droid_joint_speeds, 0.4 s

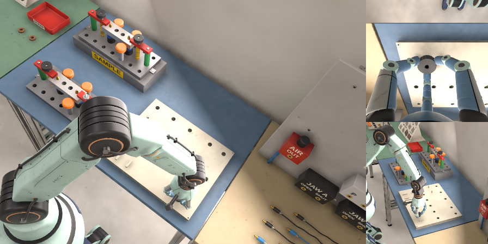R joints 45 26 113 9 36 -112, 307 -318 45, 0 0 -100, 49 87 0, 32, tips 0 -24 146, 22 13 146, -20 12 146. Torso joints 280. Base. Camera -61 -377 1149, 48 18 -86, 57 -81 16

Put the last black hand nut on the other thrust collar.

[-0.02, -0.04, 0.02, -0.01, 0.01, -0.01, 0.88, 0.000, 0.000, 0.000, 0.000, 0.000, 0.000, 0.001, -0.003, 0.000, 0.000, 0.000, 0.000, 0.000]
